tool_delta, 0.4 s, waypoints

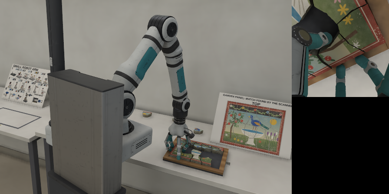R 202 712 1232, 1 100 0, -93 1 36, 54, tips 0 -35 147, 107 -35 132, 20 29 147, -20 28 147, -107 -35 132. Base. Camera 746, 2 33 94, 100 -5 0

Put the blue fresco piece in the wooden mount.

R500500494500501501501t500500500i505498497m500500500r500500500l495498497 B500500501
